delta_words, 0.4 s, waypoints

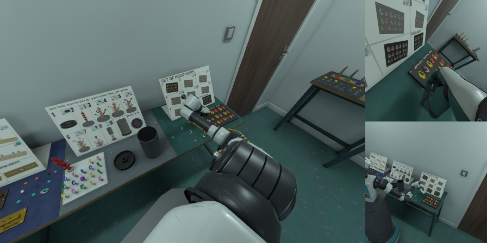R 126 618 606, 0 100 -1, 79 1 62, 0, tips 17 37 106, 19 54 108, 7 44 68, -10 41 60, -22 40 54. Base. Head -48 47. Camera 664, 0 74 68, 100 0 0

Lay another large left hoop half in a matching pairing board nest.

R right 26 down 8 away 52 cw 12 open 1t501504498i500496498m500501498r500501498l500501499 B500500500
